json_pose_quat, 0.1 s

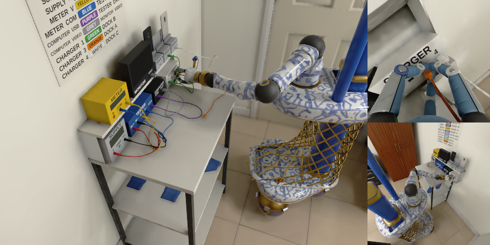R 692 -101 860, 78 -58 -23, -46 -30 -83, 0, tips 0 -7 143, 4 3 144, -5 10 145. Base. Camera 467 1266 1749, 11 -73 -67, -99 -11 -4
{"arm": {"position": [0.692, -0.101, 0.860], "rotation": [0.122, -0.527, 0.580, -0.609], "gripper": 0.000, "thumb": [0.000, -0.007, 0.143], "index": [0.004, 0.003, 0.144], "middle": [-0.005, 0.010, 0.145]}, "base": [0.000, 0.000, 0.000]}

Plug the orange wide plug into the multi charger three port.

{"arm": {"position": [0.693, -0.101, 0.860], "rotation": [0.120, -0.528, 0.580, -0.609], "thumb": [0.000, -0.008, 0.143], "index": [0.004, 0.004, 0.144], "middle": [-0.006, 0.010, 0.146]}}
